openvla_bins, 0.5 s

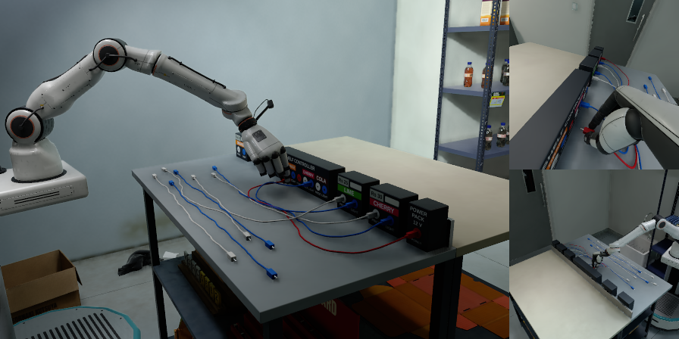R 97 25 1481, 38 82 43, 38 29 -88, 0, tips 22 51 177, 23 80 179, 9 63 92, -14 60 82, -30 58 74. Base. Camera 492, -4 -96 -28

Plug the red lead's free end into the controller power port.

142 124 133 128 126 128 0 128 128 128 128 128 128 128 128 128 128 128 128 128 128 128 128 128 128
